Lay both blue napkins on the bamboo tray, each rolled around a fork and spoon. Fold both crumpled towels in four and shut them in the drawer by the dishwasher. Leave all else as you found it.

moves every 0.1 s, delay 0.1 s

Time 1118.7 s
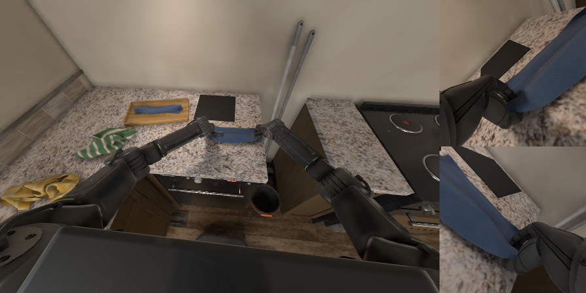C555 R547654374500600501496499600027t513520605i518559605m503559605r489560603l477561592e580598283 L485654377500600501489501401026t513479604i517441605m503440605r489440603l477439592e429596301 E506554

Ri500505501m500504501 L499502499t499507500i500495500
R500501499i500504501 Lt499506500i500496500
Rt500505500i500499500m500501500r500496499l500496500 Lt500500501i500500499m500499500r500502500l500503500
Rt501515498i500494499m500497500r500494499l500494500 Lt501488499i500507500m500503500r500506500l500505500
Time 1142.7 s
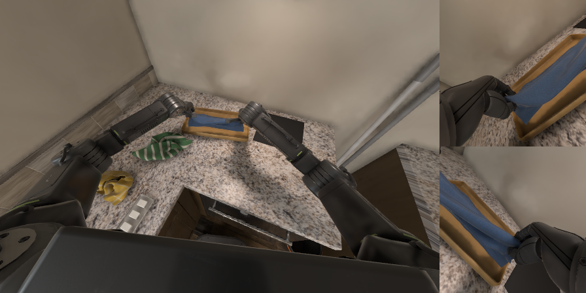C555 R522626373500599512506488599000t515544600i520552607m504547605r490541602l477543592e571596288 L461626384502599512483512402000t511455600i520449606m502448607r489458602l477456591e407584298 E506554

hold
hold
hold
hold
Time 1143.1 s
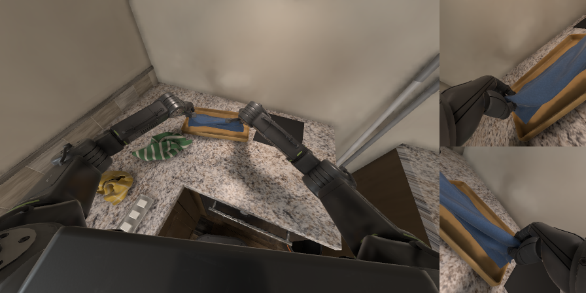C555 R522626373500599512506488599000t515544600i520552607m504547605r490541602l477543592e571596288 L461626384502599512483512402000t511455600i520449606m502448607r489458602l477456591e407584298 E506554

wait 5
R501502498 L500502499
R500505497500501500500 L500505498
R500510497 L500510497
R500514497 L500513497
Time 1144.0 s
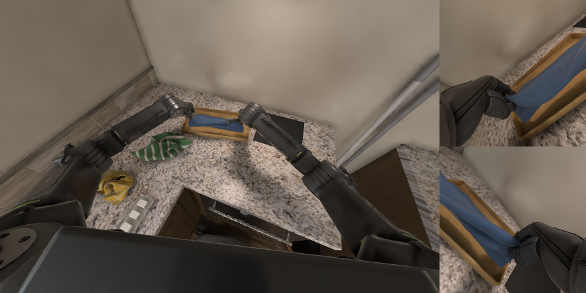C555 R522627373500599512507488599000t515544600i520552607m504547605r490541602l477543592e571596288 L461627384502599512483512402000t511455600i520449606m502448607r489458602l477456591e407585298 E506554

R500516497 L500516497499501501500
R500516497 L499516498
R501516498 L499516498
R501516499 L500515500
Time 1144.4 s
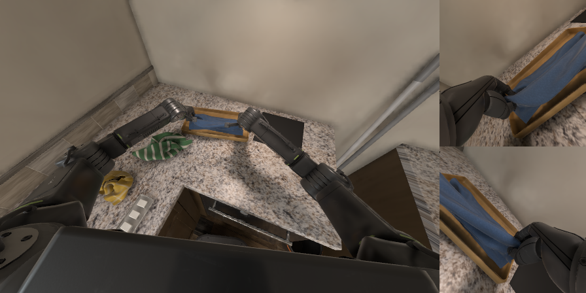C555 R522633372501599512507488599000t515544600i520552607m504547605r490541602l477543592e570598287 L461633383502599511482511402000t511455600i520449606m502448607r489458602l477456591e408586297 E506554

R501515502 L501515502
R502514505 L502515505
R503514507 L502514507
R503513508 L502513508
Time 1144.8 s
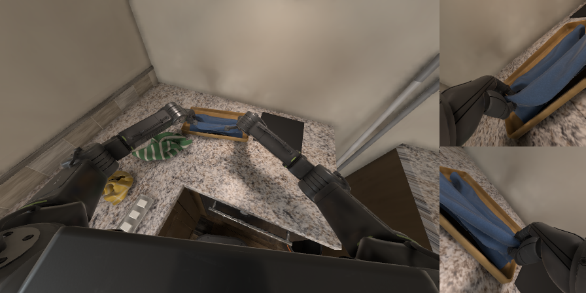C555 R522638374501599512507488599000t515544600i520552607m504547605r490541602l477543592e569599286 L461638385502599511482511402000t511455600i520449606m502448607r489458602l477456591e410588297 E506554

R503513509 L502512509
R503512510 L502512509
R503511510 L503511510
R503511510 L502511510
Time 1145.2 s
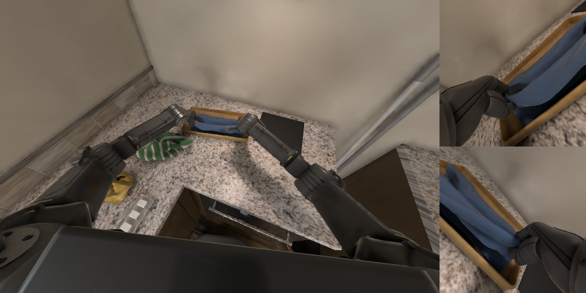C555 R523643377501599511507488599000t515544600i520552607m504547605r490541602l477543592e566599287 L461643388502599511482511402000t511455600i520449606m502448607r489458602l477456591e414590298 E506554

R503511511 L503510512
R503511512 L502510512
R502510509 L503510510
R502509506 L502510506
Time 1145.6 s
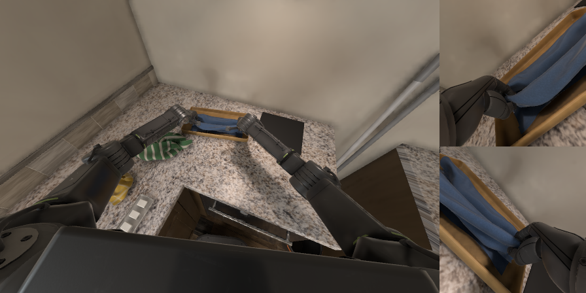C555 R523647381500599511507489599000t515544600i520552607m504547605r490541602l477543592e562598288 L462647393502599511482511402000t511455600i520449606m502448607r489458602l477456591e419590301 E506554

R501508502501500499500 L501508502
R501506501 L501506500
hold
R501501499
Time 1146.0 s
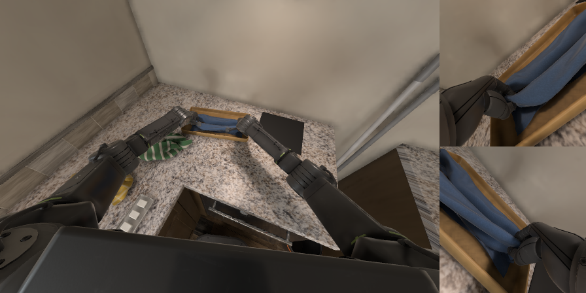C555 R523650383501599512507488599000t515544600i520552607m504547605r490541602l477543592e560598289 L463650394502599511482511402000t511455600i520449606m502448607r489458602l477456591e422591302 E506554

hold
hold
R500501497500500501500 L500501498501499499500
R500502497t502520487 L499502497
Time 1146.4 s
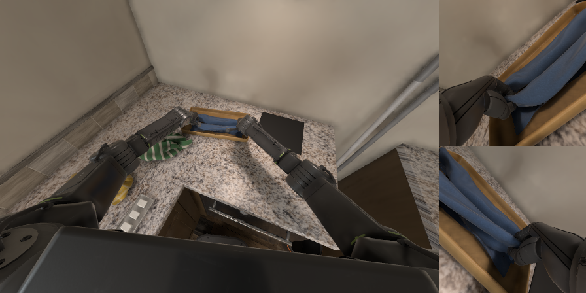C555 R523650383501599512507488599000t515544600i520552607m504547605r490541602l477543592e560598289 L463650394502599511482511402000t511455600i520449606m502448607r489458602l477456591e423591302 E506554

R500502497499500501500t501514493i497480492m500492497r500502500l500502500 Lt504486492i496519492m501512494r500499500l500499500
Rt499498501i497489497m500498499r500505500l500505500 Lt502502501i497509497m501507497r500495500l500495501
Rt497487504i497496498m500501500r500507500l500507500 Lt502513505i499503499m501503498r500493500l500494500
Rt496485504r500506500l500504500 Lt504516505i502503499r500493500l500494500
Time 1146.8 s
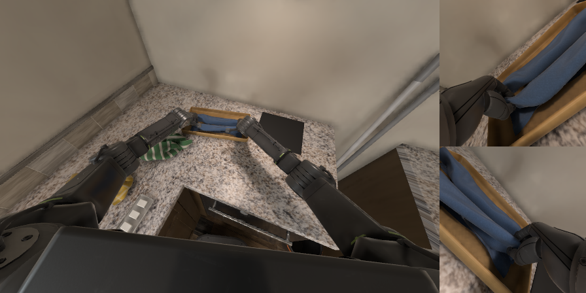C555 R523651383500599511507489599000t515543601i521552607m503547606r490544602l477546592e559598289 L462651394502599512483512402000t509458600i517449606m501449607r489456602l477454592e422592301 E506554

Rt497482503i498500498m500505499r500507500l500507500 Lt503517504i500499499m502499499r500493500l500495500
R501499498499500500500t498489502i499501499m500503500r500503500l500504500 L501499499499500500500i500500499m501499499r500497500l500497500
Rt500493500i499506500m500506500r500506500l500506500 Lt501508500i500494499m501493499r500494500l500494500
Rt501499500i500504501m500503501r500504500l500504500 Lt500500499i500497500m501496500r500498500l500497500
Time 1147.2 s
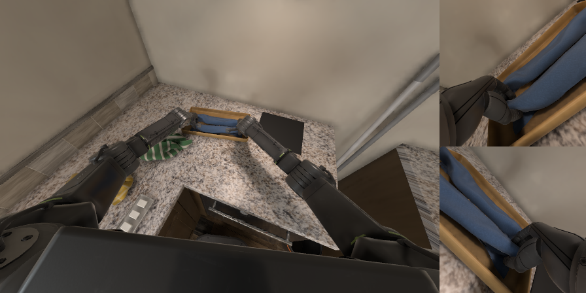C555 R523651383500599511507489599013t512525605i517550604m503551605r490551602l477553592e559598289 L462651394502599511483512402013t513476605i518450605m504450605r489449602l477448592e422592301 E506554

R500499499t501496500i500507501m500506500r500507500l500507500 Lt499503499i500491500m501491500r500494500l500493500
Rt500499500i501503500m500503500r500503500l500504500 Lt499501499i500495500m500495500r500497500l500496500
Rt500494500i500506500m500506500r500506500l500507500 Lt499506500i500493500m499494500r500493500l500493500
Rt500499500i500502500m500502500r500501500l500501500 L500498498499500500500t500503500i500498500m499498501r500496500l500497500
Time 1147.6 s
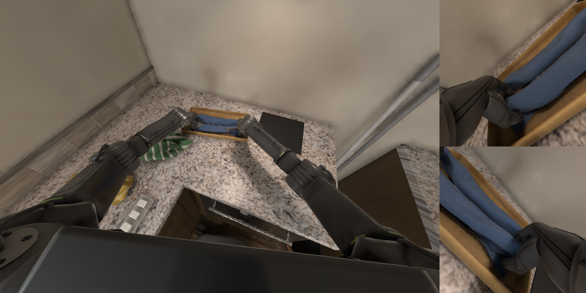C555 R523651383501599510507490599022t513522605i518556605m503557605r490557602l477559592e559598289 L462651394502599511483511402024t513478604i518442605m504442604r489443602l477441592e423591301 E506554

Rt500494500i500506500m500506500r500506500l500506500 Lt500506501i500496501m499496501r500494500l500494500
R501496499t500498500i500502500m500502500r500502500l500501500 L500496498t500503500m500498500r500497500l500497500
R501489498t500494500i500506500m500506500r500506500l500506500 L500490498t500505500i500495500m500496500r500495500l500495500
R501482498t500498500i500502500m500501500r500501500l500501500 L501482498t500501500i500499500m500499500r500499500l500499500
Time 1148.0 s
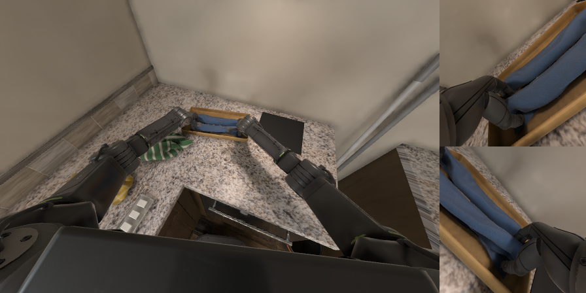C555 R523651383501599510507490599031t512518605i518561605m503561605r490562602l477563592e559598289 L462650394502599510483510402033t512483605i518438606m503438605r489437602l477436592e423591302 E506554

R501477498t500496500i500504500m500504500r500504500l500504500e507492505 L500477498t500503500i500497500m500497500r500497500l500497500
R500476498m500502500 L501475498
R500476498 L501475498e492489504
R500477497 L500476497
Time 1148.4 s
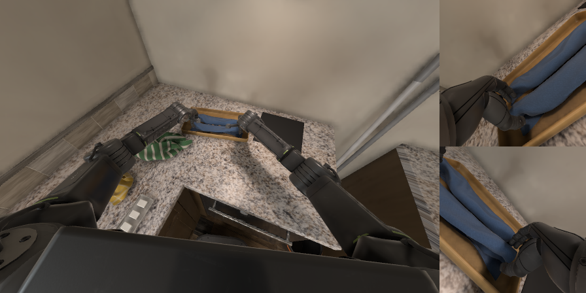C555 R523644382501599510507490599039t512514605i518565605m503565605r490566602l476567592e562596290 L462644394502599510483510402039t512486605i518435606m503435605r489434602l477433592e420589302 E506554

R500479497 L500479496
R500481496 L499482495
R500485496 L500485496
R500488496 L500488497
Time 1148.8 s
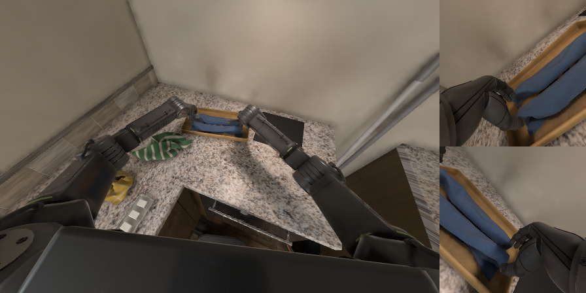C555 R523637382501599510507490599039t512514605i518566605m503565605r490566602l477568592e564595291 L462637393502599510483510402039t512486605i518434606m503435605r489434602l477433592e417586302 E506554

hold
L501496498
R501498499
hold
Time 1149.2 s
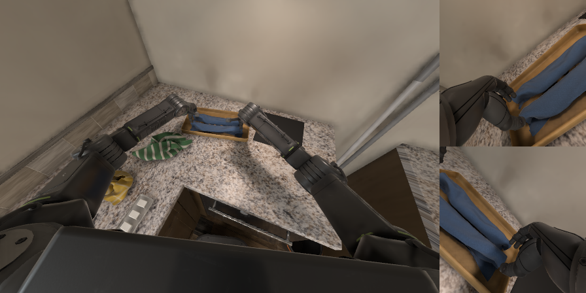C555 R523634381500599510507490599039t512514605i518566605m503565605r490566602l477568592e565595291 L462634392502599510483510402039t512486605i518434606m503435605r489434602l477433592e416585302 E506554

R501499499
hold
R503499494 L503499497t500499500i500501500m500501500r500501500l500501500
R508498487 L509499494500501501500
R516496477500501500500 L518499490500502501500t501497500i500502500r500503500l500502500
R524495466499502500500 L528499485500503501500t501490498i499505499m500502499l500502500
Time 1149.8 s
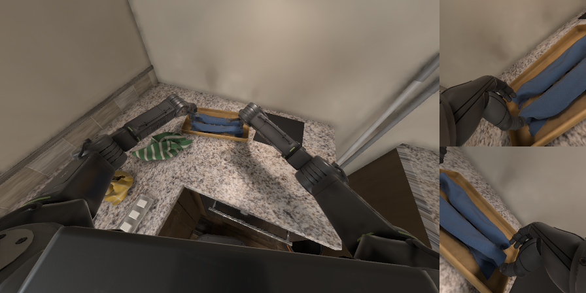C555 R524634380501599510507490599039t512514605i518566605m503565605r490566602l477568592e567595290 L463634392502599510482510402038t512486605i518435606m503435605r489435602l477433592e416585302 E506554

R530494458 L535498482499504501500t500499500i500501500m500501500r500503500l500503500
R532494453499502500500e543507471 L539498480499504501500t501490498i500506499m500503500
R533495452 L542499480499505500500t500502501i500501500m500501501r500502500l500502500
R533496453 L543500480499505500500t500498500i500502500
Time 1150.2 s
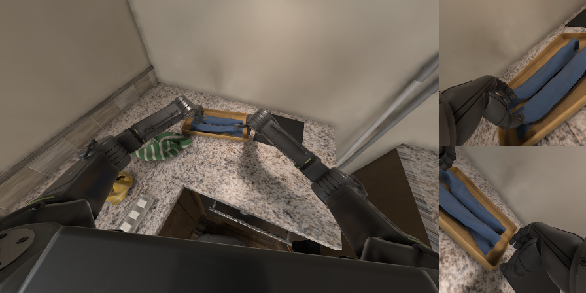C555 R532632368501599510509490599039t512514605i518566605m503565605r490566602l477568592e579599282 L473634387501600509478509403030t513480604i518438605m503437605r489438602l477436592e418587302 E506554

R534497453 L546501480498505500500t500492498i500505499m500503499r500502500l500502500
R535497453 L548501481498506501500t499500500i500501500m500501500
R535497453 L551502481498506501500t500495499i500503499m500502499e529502507
R536498453 L552504481499506500500t500506502i500498501m500502501e531502507
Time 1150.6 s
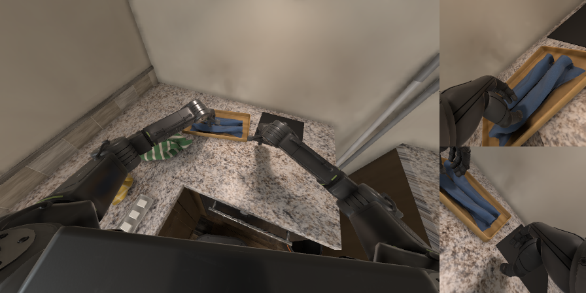C555 R543631353501599510510490599039t512514605i518566605m503565605r490566602l477568592e593599270 L488635381501600507473507404021t513474603i518443605m503439605r489440602l477438592e425589304 E506554

R535498453 L551505481499506500500t500504501r500501500l500501500
R533498453 L550507481499505500500
R529498456 L545510482
R524499460 L537516484t500501500
